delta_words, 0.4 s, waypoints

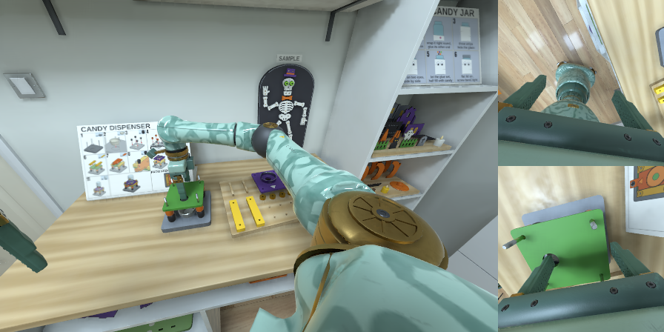R -230 381 472, -1 100 -2, -19 2 98, 94. L -279 193 53, 0 100 0, 51 0 86, 110. Base. Head -60 32. Camera 478, 0 53 85, 100 0 0

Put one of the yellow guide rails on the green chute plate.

R right 22 up 58 away 12 cw 7 close 58 L right 0 tipaway 0 B500500500
